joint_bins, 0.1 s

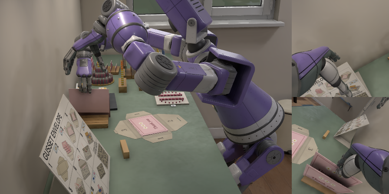R joints 131 55 -95 87 124 -71 -59, 539 -205 160, 0 -4 -100, 7 100 -4, 0, tips 15 39 124, 22 51 126, 4 52 124, -13 51 122. L joints 140 39 -68 105 77 -102 62, 529 118 356, 0 0 -100, -100 0 0, 96, tips 15 12 123, 21 -106 124, 4 -106 125, -12 -107 122. Torso joints 322. Base. Camera 478 1321 730, -12 -92 -37, -99 13 -1

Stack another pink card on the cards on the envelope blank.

135 126 133 126 129 119 136 0 128 128 128 128 128 128 128 128 128 128 128 128 128 128 128 128 128 128 128 255 128 128 128 128 128 128 128 128 128 128 128 128 128 128 128 128
